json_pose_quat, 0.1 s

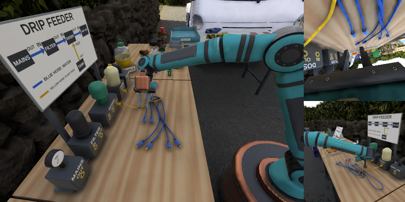R 825 -217 856, 8 80 -59, -99 11 0, 30. Camera 760 292 1308, 3 -77 -64, -100 -1 -4
{"arm": {"position": [0.825, -0.217, 0.856], "rotation": [0.337, -0.595, 0.663, 0.304], "gripper": 0.030}}

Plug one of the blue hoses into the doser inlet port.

{"arm": {"position": [0.823, -0.211, 0.837], "rotation": [0.326, -0.618, 0.642, 0.316]}}
